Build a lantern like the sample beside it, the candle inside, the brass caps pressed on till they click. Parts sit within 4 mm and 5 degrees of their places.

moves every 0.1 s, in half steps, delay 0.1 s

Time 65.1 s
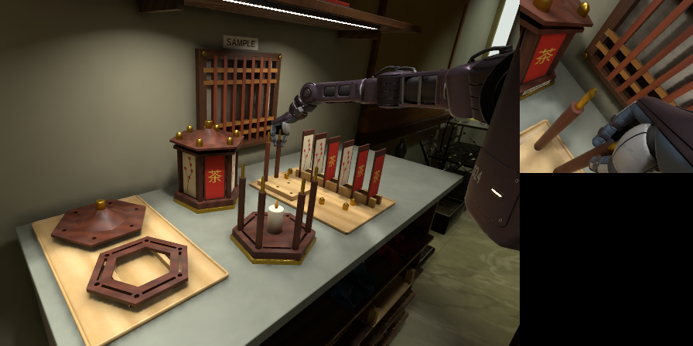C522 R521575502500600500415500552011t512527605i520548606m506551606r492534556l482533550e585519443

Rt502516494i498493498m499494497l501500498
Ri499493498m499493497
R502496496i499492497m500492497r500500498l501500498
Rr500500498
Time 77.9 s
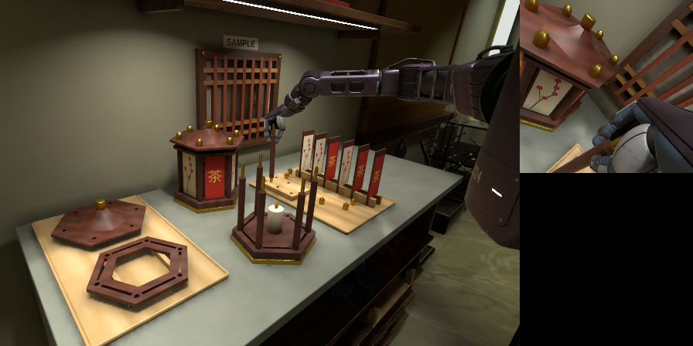C522 R515565475499600501415499552008t513528604i521548606m504548605r492534550l482533545e599514443

R526492395
R526496398500500500500
R526498398500500500500r500501499l500501499
R524500400
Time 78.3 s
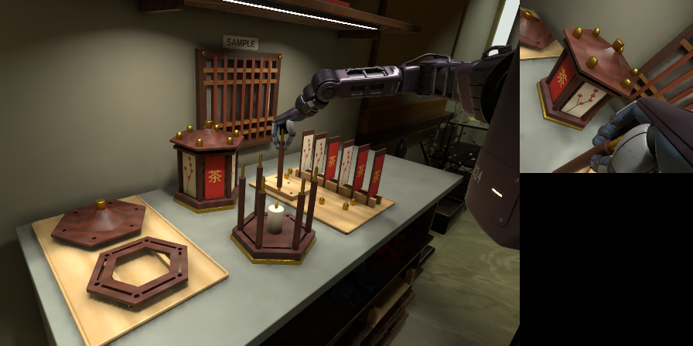C522 R520563454498600501415498552008t513528604i521548606m504548605r492534548l482534544e608511443

R522500407498500501500
R517506422
R512512444
R507518468
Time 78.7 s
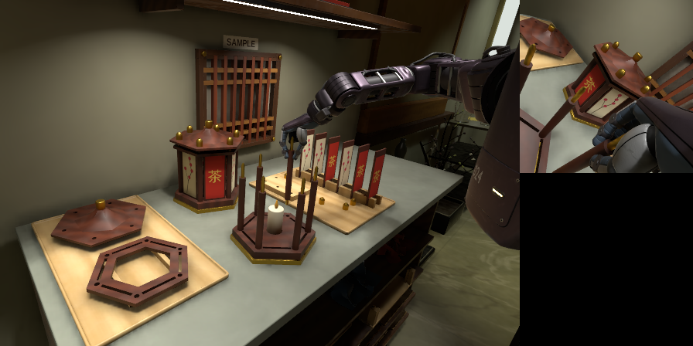C522 R525564435497600501415497553008t513528604i521548606m504548605r492535548l482535543e610510442

R502520487
R500514497
hold
hold
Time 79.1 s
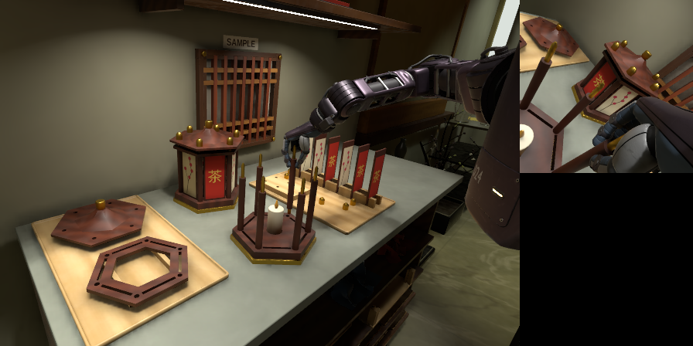C522 R525568431498600501415498553008t513528604i521548606m504548605r492535548l482535543e609511442

hold
R499500496503500500500
R499500496504500502500
R499502496504500502500
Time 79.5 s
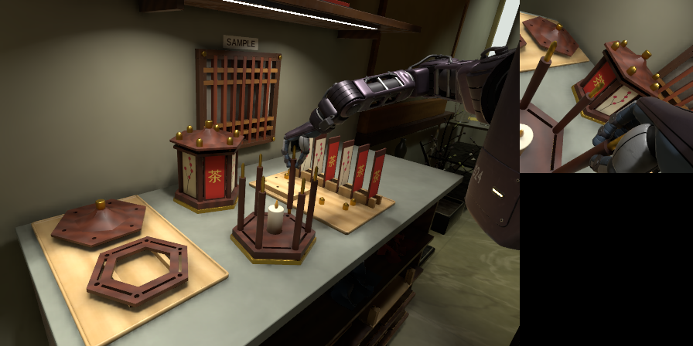C522 R525568431497600501415497553008t513528604i521548606m504548605r492535548l482535543e609511442

R499502496503500503500
hold
Ri497491496r499501499l500501500
hold
